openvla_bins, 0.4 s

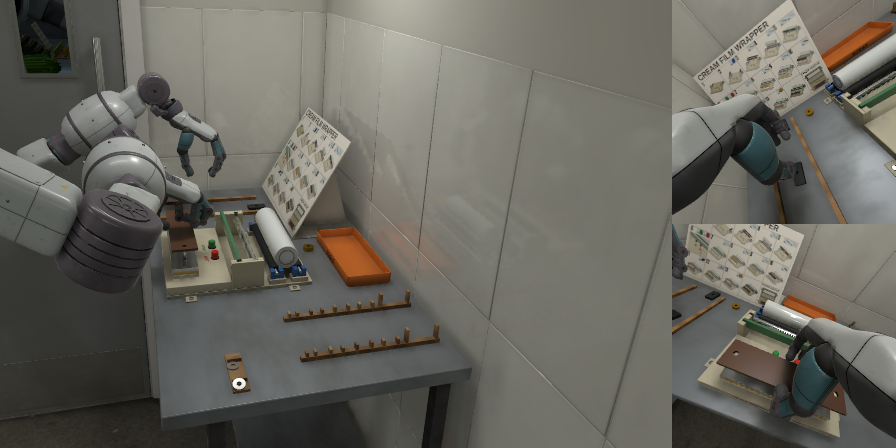R -363 11 1407, -12 81 57, 96 -6 29, 29, tips 24 24 136, 26 92 136, 9 56 79. L -379 -153 1694, -6 92 38, -96 6 -29, 40, tips 22 -28 153, 34 -88 154, 9 -88 154. Base. Camera 1476, 5 -92 -39

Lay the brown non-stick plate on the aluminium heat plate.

128 134 130 128 128 128 31 128 128 128 128 128 128 128 128 128 128 128 128 128 128 128 85 128 128 128 128 128 128 128 128 128 128 128 128
